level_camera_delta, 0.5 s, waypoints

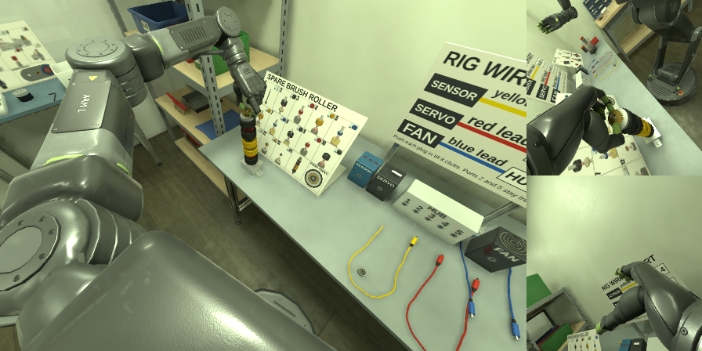R 473 184 127, -52 0 85, 79 -39 48, 96, tips 15 -12 123, 21 106 124, 4 106 125, -13 107 122, -28 104 102. L -45 368 532, 1 100 1, -66 0 76, 13, tips 18 -27 107, 18 -65 108, 7 -45 63, -10 -42 56, -22 -41 51. Base. Head 31 52. Camera 622, 0 79 62, 100 0 0

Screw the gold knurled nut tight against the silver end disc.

R501500499500500500500t500500500 L501501498499549501502t499502500i500498500m500500500r500501500l500500500 B500500500 E501500
